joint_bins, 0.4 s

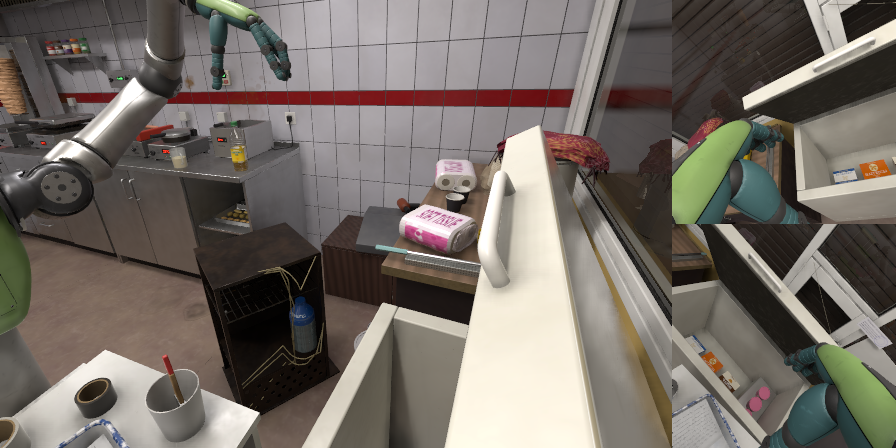R joints 129 18 -69 76 98 -99 39, 462 0 1470, 0 0 -100, 88 47 0, 96, tips 15 -12 123, 21 106 124, 4 106 125, -13 107 122, -28 104 102. L joints 19 122 21 97 105 -87 42, 391 467 1432, 14 -4 -99, -88 -47 -10, 96, tips 15 12 123, 21 -106 124, 4 -106 125, -13 -107 122, -28 -104 102. Camera 891 57 1459, -56 70 -44, 80 60 -4

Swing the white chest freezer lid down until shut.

128 128 128 128 128 128 128 255 128 128 128 128 128 128 128 128 128 128 128 128 128 128 128 139 73 87 136 71 188 117 255 128 128 128 128 128 128 128 128 128 128 128 128 128 128 128
